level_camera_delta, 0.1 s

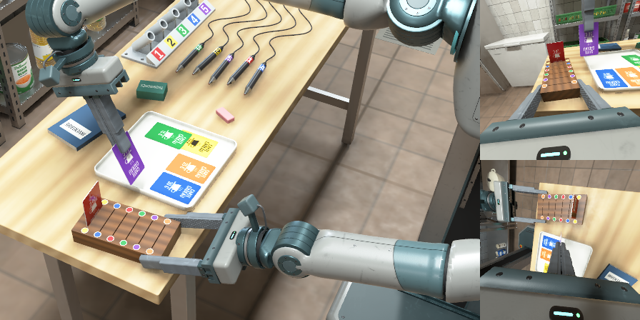R -184 804 867, 34 93 -15, -86 37 36, 0. L -107 908 733, -88 35 32, 34 0 94, 88. Camera 1789, 2 69 72, 100 -4 0

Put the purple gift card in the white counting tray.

R511512553490504479500 L500500500500500500490
